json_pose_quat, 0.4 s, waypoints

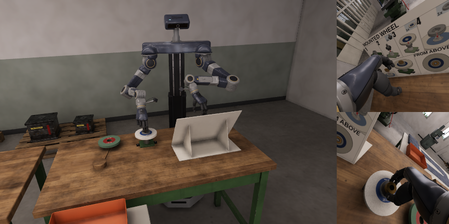R 480 -217 122, -1 0 -100, 98 19 -1, 31, tips 16 24 124, 24 71 125, 5 69 125, -10 42 56, -22 42 51. L 403 151 202, 0 0 -100, -76 -65 0, 66, tips 15 -6 124, 24 -87 125, 6 -87 125, -9 -40 66, -21 -39 59. Base. Camera 1797 12 782, -92 -5 -38, -4 100 -3
{"right": {"position": [0.480, -0.217, 0.122], "rotation": [0.001, -0.638, -0.770, 0.003], "gripper": 0.031, "thumb": [0.016, 0.024, 0.124], "index": [0.024, 0.071, 0.125], "middle": [0.005, 0.069, 0.125], "ring": [-0.010, 0.042, 0.056], "little": [-0.022, 0.042, 0.051]}, "left": {"position": [0.403, 0.151, 0.202], "rotation": [0.001, -0.908, 0.420, 0.001], "gripper": 0.066, "thumb": [0.015, -0.006, 0.124], "index": [0.024, -0.087, 0.125], "middle": [0.006, -0.087, 0.125], "ring": [-0.009, -0.040, 0.066], "little": [-0.021, -0.039, 0.059]}, "base": [0.000, 0.000, 0.000]}

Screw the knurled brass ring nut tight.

{"right": {"position": [0.481, -0.216, 0.122], "rotation": [-0.003, -0.854, -0.519, 0.003], "gripper": 0.016, "thumb": [0.018, 0.044, 0.119], "index": [0.023, 0.061, 0.123], "middle": [0.006, 0.058, 0.122], "ring": [-0.010, 0.043, 0.056], "little": [-0.021, 0.042, 0.051]}, "left": {"rotation": [0.001, -0.908, 0.419, 0.001], "index": [0.024, -0.088, 0.125]}}
